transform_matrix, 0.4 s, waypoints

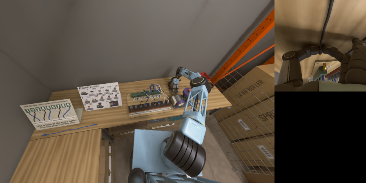R 838 -206 7, -26 27 -93, -92 -37 15, 7, tips 0 -15 157, 30 107 171, 0 15 160, -30 100 175. Base. Head 3 53. Camera 14 207 997, 60 3 -80, 5 -100 0
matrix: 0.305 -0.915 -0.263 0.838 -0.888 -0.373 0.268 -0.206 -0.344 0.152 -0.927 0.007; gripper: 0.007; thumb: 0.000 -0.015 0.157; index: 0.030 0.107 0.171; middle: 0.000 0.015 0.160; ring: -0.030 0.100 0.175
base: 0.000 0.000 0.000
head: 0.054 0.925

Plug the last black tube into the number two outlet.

matrix: 0.306 -0.916 -0.258 0.838 -0.886 -0.374 0.274 -0.205 -0.348 0.145 -0.926 0.031; gripper: 0.000; thumb: 0.000 -0.002 0.149; index: 0.030 0.098 0.175; middle: 0.000 -0.008 0.147; ring: -0.030 0.099 0.175
